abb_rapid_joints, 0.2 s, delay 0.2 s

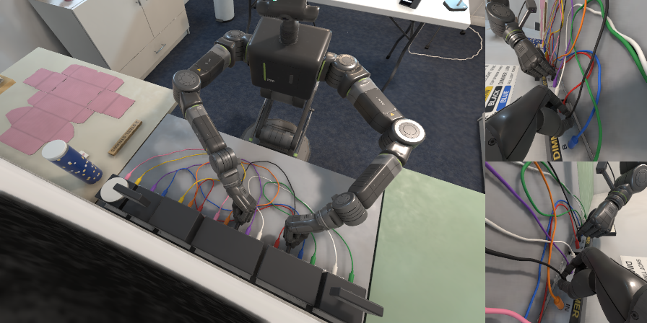R joints 110 10 -106 67 90 -26 -42, 712 75 36, 67 0 -74, 0 100 0, 0, tips 17 37 124, 17 55 125, 6 44 68, -10 41 61, -21 40 55. L joints 101 49 -90 72 121 -41 -98, 712 255 36, 66 -1 -75, 1 100 0, 0, tips 16 -37 124, 16 -54 126, 6 -45 62, -10 -42 56, -22 -42 51. Torso joints 135. Base. Camera 872 183 789, -44 -22 -87, -40 91 -3
T_ROB_R: MoveAbsJ [109.9,10.1,-105.9,66.6,89.6,-26.0,-41.7], vmax, fine, tool0;
T_ROB_R: g_MoveTo 0.0;
T_ROB_R: Set_thumb [17.3,36.7,124.3];
T_ROB_R: Set_index [16.8,55.3,125.2];
T_ROB_R: Set_middle [6.1,43.8,68.0];
T_ROB_R: Set_ring [-9.9,40.5,61.0];
T_ROB_R: Set_little [-21.3,39.8,54.9];
T_ROB_L: MoveAbsJ [101.3,49.2,-90.4,72.1,121.3,-41.5,-97.6], vmax, fine, tool0;
T_ROB_L: g_MoveTo 0.0;
T_ROB_L: Set_thumb [16.2,-37.3,124.5];
T_ROB_L: Set_index [16.2,-53.5,125.9];
T_ROB_L: Set_middle [6.4,-44.9,62.4];
T_ROB_L: Set_ring [-10.3,-42.5,56.1];
T_ROB_L: Set_little [-21.9,-41.9,51.0];
Set_torso [135.2];
Set_base [0.0,0.0,0.0];

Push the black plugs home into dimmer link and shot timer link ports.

T_ROB_R: MoveAbsJ [116.6,14.0,-107.7,78.4,82.2,-27.6,-28.1], vmax, fine, tool0;
T_ROB_R: g_MoveTo 3.4;
T_ROB_R: Set_thumb [18.1,31.6,124.4];
T_ROB_R: Set_index [17.0,59.1,125.1];
T_ROB_R: Set_middle [6.1,43.8,68.3];
T_ROB_R: Set_ring [-10.0,40.6,61.3];
T_ROB_R: Set_little [-20.9,39.4,55.3];
T_ROB_L: MoveAbsJ [106.4,55.8,-92.0,82.9,117.6,-41.7,-89.6], vmax, fine, tool0;
T_ROB_L: g_MoveTo 38.2;
T_ROB_L: Set_thumb [14.9,-10.7,124.2];
T_ROB_L: Set_index [15.2,-82.9,125.2];
T_ROB_L: Set_middle [6.4,-43.6,70.5];
T_ROB_L: Set_ring [-10.3,-40.6,63.8];
T_ROB_L: Set_little [-20.9,-38.7,58.0];
Set_base [0.1,0.1,0.0];
